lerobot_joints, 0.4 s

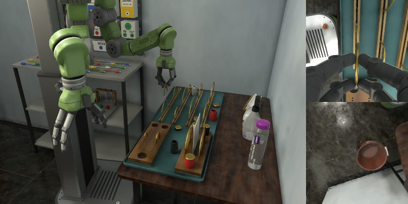R joints 70 -32 85 61 116 152 -15, 202 -536 275, 0 0 -100, 48 88 0, 126, tips 18 -74 147, 18 74 147, -18 74 147, -18 -74 147. L joints -22 -16 31 102 112 157 -56, 377 79 184, 0 1 -100, 99 -17 0, 0, tips 18 8 147, 18 -8 147, -18 -8 146, -18 8 147. Torso joints 777. Base. Camera 511 -1138 698, -14 88 -45, 99 16 -1
{"right_j1.pos": 70.2, "right_j2.pos": -32.2, "right_j3.pos": 85.2, "right_j4.pos": 61.2, "right_j5.pos": 116.1, "right_j6.pos": 152.4, "right_j7.pos": -15.3, "right_grip.pos": 100, "right_thumb_x.pos": 18.4, "right_thumb_y.pos": -73.8, "right_thumb_z.pos": 146.7, "right_index_x.pos": 18.4, "right_index_y.pos": 73.7, "right_index_z.pos": 146.7, "right_middle_x.pos": -18.4, "right_middle_y.pos": 73.7, "right_middle_z.pos": 146.7, "right_ring_x.pos": -18.4, "right_ring_y.pos": -73.7, "right_ring_z.pos": 146.7, "left_j1.pos": -22.0, "left_j2.pos": -16.5, "left_j3.pos": 30.9, "left_j4.pos": 101.7, "left_j5.pos": 111.8, "left_j6.pos": 156.9, "left_j7.pos": -55.8, "left_grip.pos": 0, "left_thumb_x.pos": 18.2, "left_thumb_y.pos": 7.8, "left_thumb_z.pos": 146.6, "left_index_x.pos": 18.4, "left_index_y.pos": -8.2, "left_index_z.pos": 147.2, "left_middle_x.pos": -18.4, "left_middle_y.pos": -8.3, "left_middle_z.pos": 146.4, "left_ring_x.pos": -18.4, "left_ring_y.pos": 7.7, "left_ring_z.pos": 146.5, "t1.pos": 776.8, "forward.pos": 0.0, "left.pos": 0.0, "turn_left.pos": 0.0}

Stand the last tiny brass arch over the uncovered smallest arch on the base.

{"right_j1.pos": 70.3, "right_j2.pos": -32.1, "right_j3.pos": 85.2, "right_j4.pos": 61.1, "right_j5.pos": 116.1, "right_j6.pos": 152.4, "right_j7.pos": -15.4, "right_grip.pos": 100, "right_thumb_x.pos": 18.4, "right_thumb_y.pos": -73.8, "right_thumb_z.pos": 146.7, "right_index_x.pos": 18.4, "right_index_y.pos": 73.6, "right_index_z.pos": 146.7, "right_middle_x.pos": -18.4, "right_middle_y.pos": 73.6, "right_middle_z.pos": 146.7, "right_ring_x.pos": -18.4, "right_ring_y.pos": -73.6, "right_ring_z.pos": 146.7, "left_j1.pos": -37.6, "left_j2.pos": -8.6, "left_j3.pos": 28.8, "left_j4.pos": 96.9, "left_j5.pos": 109.1, "left_j6.pos": 160.5, "left_j7.pos": -43.2, "left_grip.pos": 0, "left_thumb_x.pos": 18.2, "left_thumb_y.pos": 3.1, "left_thumb_z.pos": 144.5, "left_index_x.pos": 18.4, "left_index_y.pos": -0.7, "left_index_z.pos": 144.2, "left_middle_x.pos": -18.4, "left_middle_y.pos": -2.7, "left_middle_z.pos": 144.2, "left_ring_x.pos": -18.4, "left_ring_y.pos": 2.6, "left_ring_z.pos": 144.3, "t1.pos": 776.8, "forward.pos": 0.0, "left.pos": 0.1, "turn_left.pos": 0.0}
